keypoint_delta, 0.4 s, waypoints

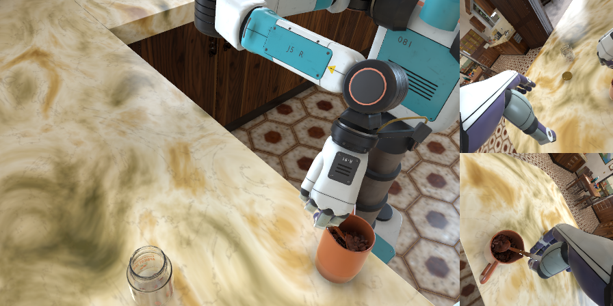R 187 514 356, -3 98 21, -35 18 -92, 7, tips 15 37 122, 23 61 122, 6 56 122, -8 29 64, -17 31 57. L 265 373 127, 0 100 0, 98 0 19, 93, tips 15 10 122, 21 -103 119, 4 -105 123, -13 -106 119, -28 -102 98. Camera 658, 5 73 68, 100 -6 0

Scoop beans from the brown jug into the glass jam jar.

R469498509533501483539498495t503517493i499490497m500498499r500500498l501500501 L500500500
